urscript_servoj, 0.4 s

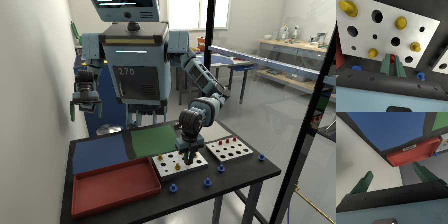R joints 30 13 -22 137 14 -104 14, 432 -141 198, 63 22 -75, -34 94 -1, 110. L joints 55 44 -44 87 57 -95 58, 492 345 51, -1 0 -100, -51 86 0, 12. Torso joints 488. Base. Camera 1165 374 629, -88 -15 -45, -17 99 -2
servoj([0.5229, 0.2224, -0.3788, 2.3909, 0.2380, -1.8102, 0.2415]) # right
rq_move(0) # right
servoj([0.9616, 0.7619, -0.7630, 1.5189, 0.9875, -1.6587, 1.0155]) # left
rq_move(226) # left
set_torso([0.488])
set_base([0.000, 0.000, 0.0000])

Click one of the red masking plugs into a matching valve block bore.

servoj([0.5294, 0.2201, -0.3803, 2.3875, 0.2373, -1.8126, 0.2415]) # right
servoj([0.9537, 0.7532, -0.7690, 1.4973, 0.9770, -1.6375, 1.0047]) # left
rq_move(236) # left
